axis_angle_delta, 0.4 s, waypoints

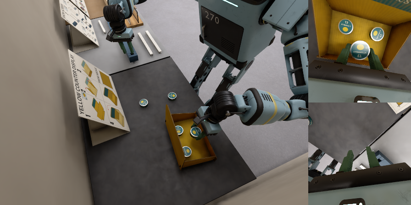R 504 -252 963, -11 14 -98, 63 -75 -18, 35. L 494 308 868, 32 -13 -94, -36 -93 1, 46. Base. Camera 800 474 1551, -30 -49 -82, -82 57 -4

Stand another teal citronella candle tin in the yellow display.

right position: 0.0 0.0 0.0
left position: 1.8 -0.8 -5.4; rotation: 0.62 -0.78 -0.09 0.2; gripper: 3.9
base: 0.0 0.0 0.0
